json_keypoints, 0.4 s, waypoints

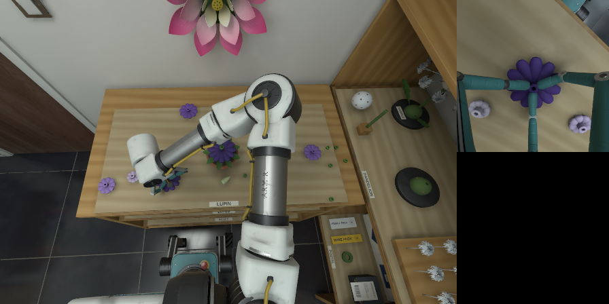R 424 63 758, 0 0 -100, -11 99 0, 13, tips 0 -12 167, 12 7 167, -10 6 167. Base. Camera 175 -148 1587, 40 -3 -91, -4 -100 2
{"arm": {"points": [423.9, 63.3, 878.5, 425.7, 47.2, 758.5, 422.0, 79.7, 758.5], "thumb": [0.0, -12.2, 166.6], "index": [12.4, 7.2, 166.9], "middle": [-10.2, 5.8, 166.8]}, "base": [0.0, 0.0, 0.000]}

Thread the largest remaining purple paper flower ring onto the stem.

{"arm": {"points": [424.0, 63.3, 938.5, 425.0, 53.5, 818.5, 422.7, 73.4, 818.5], "thumb": [0.0, -11.0, 166.5], "index": [8.9, 5.1, 165.4], "middle": [-8.5, 5.4, 167.0]}, "base": [0.0, -0.7, 0.000]}
